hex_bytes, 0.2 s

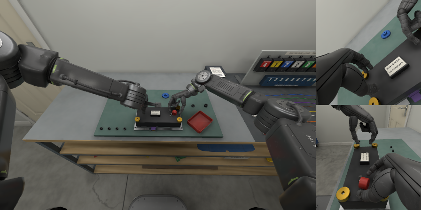R 83 467 369, -22 74 -63, -94 0 34, 24, tips 13 14 104, 13 64 105, 5 36 62, -8 34 55, -18 33 50. L -62 440 361, 0 100 0, -1 0 -100, 33, tips 13 -17 105, 20 -62 105, 5 -62 105, -8 -34 56, -18 -33 50. Base. Head 0 49. Camera 561, 0 75 66, 100 0 0

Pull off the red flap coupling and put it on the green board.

802802820800800800B4A800800800800800800800800800800800800800800800800800800800800800975800800800800800800800800800800800800800800800800800800800800
